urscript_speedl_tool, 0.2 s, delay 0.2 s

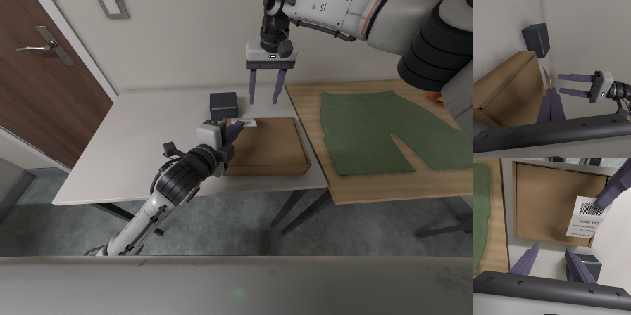R 92 327 482, 0 100 8, -100 0 -1, 68. L 8 330 353, 44 26 86, -2 -96 29, 0. Base. Head 0 54. Camera 488, 0 81 58, 100 0 0

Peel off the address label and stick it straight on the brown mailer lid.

speedl(in_tool([0.044, 0.003, 0.011, 0.00, 0.14, 0.00]), a=5) # right
rq_move(119) # right
speedl(in_tool([-0.077, -0.031, 0.032, -0.08, 0.00, 0.04]), a=5) # left
rq_move(255) # left
set_base([0.000, 0.000, 0.00])
set_head([0.00, 0.00])
